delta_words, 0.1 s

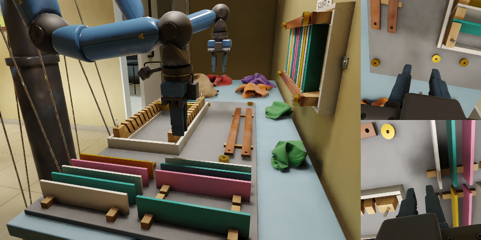R -8 208 542, 1 100 6, -28 6 -96, 18. L 166 134 1063, 0 100 0, -96 0 28, 32. Base. Camera 328, -1 32 95, 100 3 0

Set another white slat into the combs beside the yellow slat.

R right 8 down 16 near 34 tipnear 3 tipleft 1 L right 0 B500500500
